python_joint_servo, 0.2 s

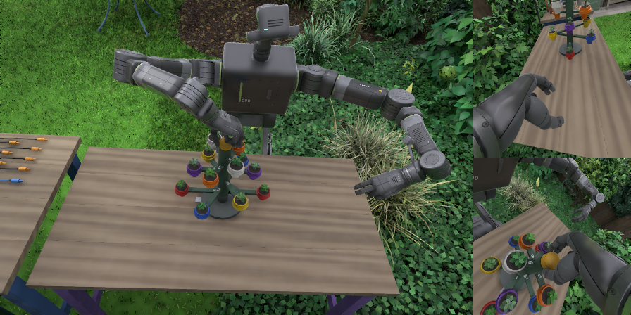R joints 134 43 -104 93 144 -76 -52, 444 -120 329, -1 -2 -100, -18 98 -2, 34, tips 15 22 124, 24 70 125, 6 71 125, -9 41 63, -21 39 57. L joints 106 65 -95 68 135 -91 -52, 482 382 181, -37 -17 -91, -43 90 0, 60, tips 15 -9 124, 24 -84 125, 6 -84 125, -10 -40 66, -21 -39 59. Torso joints 179. Base. Camera 1107 -133 998, -67 5 -74, 0 100 7
right.servo_j([2.347, 0.748, -1.810, 1.630, 2.514, -1.333, -0.908])
right.gripper.move(0.034)
right.move_thumb(0.015, 0.022, 0.124)
right.move_index(0.024, 0.070, 0.125)
right.move_middle(0.006, 0.071, 0.125)
right.move_ring(-0.009, 0.041, 0.063)
right.move_little(-0.021, 0.039, 0.057)
left.servo_j([1.852, 1.128, -1.659, 1.179, 2.363, -1.594, -0.914])
left.gripper.move(0.060)
left.move_thumb(0.015, -0.009, 0.124)
left.move_index(0.024, -0.084, 0.125)
left.move_middle(0.006, -0.084, 0.125)
left.move_ring(-0.010, -0.040, 0.066)
left.move_little(-0.021, -0.039, 0.059)
torso.move(0.179)
base.move(0.000, 0.000, 0.000)

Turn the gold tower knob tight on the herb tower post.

right.servo_j([2.532, 0.830, -1.962, 1.844, 2.317, -1.045, -0.336])
right.gripper.move(0.019)
right.move_thumb(0.017, 0.044, 0.118)
right.move_index(0.022, 0.058, 0.122)
right.move_middle(0.006, 0.058, 0.120)
right.move_ring(-0.010, 0.041, 0.060)
right.move_little(-0.020, 0.040, 0.055)
left.servo_j([1.850, 1.127, -1.660, 1.177, 2.362, -1.593, -0.916])
left.gripper.move(0.059)
